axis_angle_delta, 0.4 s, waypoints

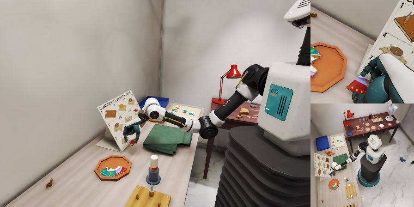R 569 -335 91, 7 24 -97, 88 -48 -6, 24, tips 15 20 124, 15 73 125, 6 44 64, -10 41 58, -21 41 52. Base. Camera 591 458 588, -17 -93 -34, -98 17 4

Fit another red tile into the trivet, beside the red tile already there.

position: 3.1 7.6 -2.2; rotation: 0.01 -0.12 0.99 17.7; gripper: 0.9; thumb: 0.1 0.8 -0.1; index: 0.1 -0.8 -0.1; middle: 0.0 0.0 0.0; ring: 0.0 -0.1 0.0; little: 0.0 -0.1 0.1
base: 0.0 0.0 0.0
